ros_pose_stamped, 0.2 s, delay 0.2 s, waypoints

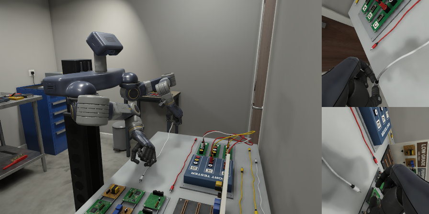R 355 -241 63, -9 -56 -82, 100 -5 -7, 11, tips 18 28 106, 18 65 108, 6 44 74, -10 41 65, -21 39 60. L 352 219 88, -33 28 -90, -94 -17 29, 0, tips 17 -37 106, 19 -58 108, 6 -43 65, -9 -41 58, -20 -38 54. Base. Camera 684 -921 508, -32 91 -26, 94 33 0
right_pose: {position: {x: 0.3555, y: -0.2407, z: 0.0628}, orientation: {x: 0.685, y: 0.664, z: -0.238, w: 0.180}}
right_gripper: {position: 0.0111}
right_thumb: {thumb_x: 0.0176, thumb_y: 0.0285, thumb_z: 0.1061}
right_index: {index_x: 0.0176, index_y: 0.0655, index_z: 0.1076}
right_middle: {middle_x: 0.0064, middle_y: 0.0436, middle_z: 0.0741}
right_ring: {ring_x: -0.0101, ring_y: 0.0407, ring_z: 0.0653}
right_little: {little_x: -0.0211, little_y: 0.0387, little_z: 0.0595}
left_pose: {position: {x: 0.3521, y: 0.2195, z: 0.0878}, orientation: {x: 0.732, y: -0.644, z: -0.223, w: 0.004}}
left_gripper: {position: 0.0000}
left_thumb: {thumb_x: 0.0167, thumb_y: -0.0369, thumb_z: 0.1062}
left_index: {index_x: 0.0188, index_y: -0.0584, index_z: 0.1080}
left_middle: {middle_x: 0.0062, middle_y: -0.0435, middle_z: 0.0653}
left_ring: {ring_x: -0.0093, ring_y: -0.0409, ring_z: 0.0582}
left_little: {little_x: -0.0202, little_y: -0.0381, little_z: 0.0543}
base: {forward: 0.0000, left: 0.0000, turn_left: 0.000}

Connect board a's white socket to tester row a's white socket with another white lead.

right_pose: {position: {x: 0.3572, y: -0.2461, z: 0.0394}, orientation: {x: 0.624, y: 0.691, z: -0.248, w: 0.269}}
right_gripper: {position: 0.0104}
right_thumb: {thumb_x: 0.0176, thumb_y: 0.0291, thumb_z: 0.1061}
right_index: {index_x: 0.0181, index_y: 0.0662, index_z: 0.1077}
right_middle: {middle_x: 0.0057, middle_y: 0.0437, middle_z: 0.0745}
right_ring: {ring_x: -0.0101, ring_y: 0.0398, ring_z: 0.0660}
right_little: {little_x: -0.0207, little_y: 0.0388, little_z: 0.0595}
left_pose: {position: {x: 0.3521, y: 0.2195, z: 0.0876}, orientation: {x: 0.732, y: -0.643, z: -0.224, w: 0.003}}
left_gripper: {position: 0.0003}
left_thumb: {thumb_x: 0.0213, thumb_y: -0.0618, thumb_z: 0.0868}
left_index: {index_x: 0.0246, index_y: -0.0325, index_z: 0.0872}
left_middle: {middle_x: 0.0061, middle_y: -0.0435, middle_z: 0.0660}
left_ring: {ring_x: -0.0095, ring_y: -0.0411, ring_z: 0.0578}
left_little: {little_x: -0.0201, little_y: -0.0377, little_z: 0.0545}
base: {forward: -0.0007, left: 0.0000, turn_left: 0.000}
